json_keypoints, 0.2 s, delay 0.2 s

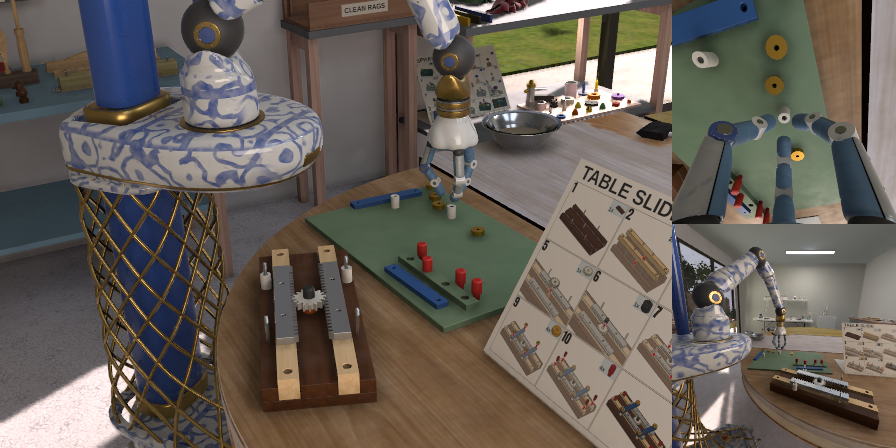R 467 132 826, 0 0 -100, 100 10 0, 23, tips 0 -19 146, 17 10 146, -17 10 147. Base. Camera 937 -1207 1426, -43 80 -42, 89 45 -4
{"arm": {"points": [467.5, 131.1, 946.4, 445.8, 129.5, 826.4, 488.5, 133.7, 826.3], "thumb": [0.0, -19.2, 146.1], "index": [16.8, 9.7, 146.2], "middle": [-17.1, 9.8, 146.6]}, "base": [0.0, 0.0, 0.000]}

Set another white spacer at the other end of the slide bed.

{"arm": {"points": [467.4, 131.1, 931.0, 445.7, 129.6, 811.0, 488.6, 133.8, 811.0], "thumb": [0.0, -19.3, 146.1], "index": [17.0, 9.9, 146.3], "middle": [-16.6, 10.2, 146.8]}}
